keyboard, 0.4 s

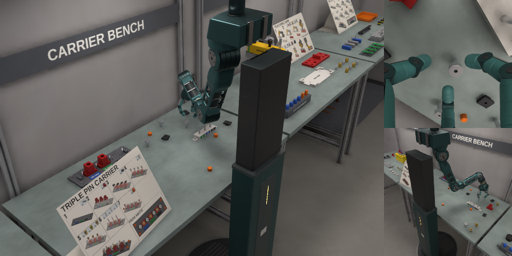R -21 1091 1954, -1 100 -1, -34 -2 -94, 52, tips 0 -34 153, 30 17 152, -30 17 153. Base. Camera 1174, -1 52 85, 100 1 0

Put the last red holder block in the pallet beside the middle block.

> d74 f2 w65 e11 x1
